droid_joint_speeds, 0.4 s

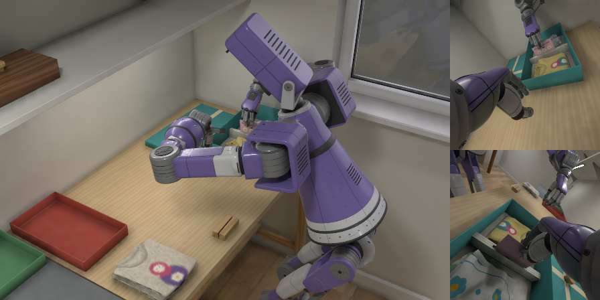R joints 85 75 -74 73 131 -79 -105, 430 -409 94, 5 10 -99, -1 99 10, 0, tips 15 41 124, 24 52 126, 5 52 126, -10 43 55. L joints 106 25 -91 108 63 -49 24, 453 -97 143, 3 -6 -100, -41 91 -7, 30, tips 15 -24 124, 21 -69 125, 4 -70 126, -13 -70 122. Torso joints 422. Base. Camera -440 1374 1281, 41 -73 -55, -87 -49 0

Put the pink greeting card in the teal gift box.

[-0.12, 0.11, 0.01, 0.14, 0.11, 0.19, -0.16, 1.00, 0.000, 0.000, 0.000, 0.000, 0.000, 0.000, 0.000, 0.000, 0.000, 0.000, 0.000, 0.000, 0.00, 0.00, 0.00, 0.00, 0.00, 0.00, 0.00, 0.68, 0.000, 0.000, 0.000, 0.000, 0.000, 0.000, 0.000, 0.000, 0.000, 0.000, 0.000, 0.000, 0.000, 0.000, 0.000, 0.000]
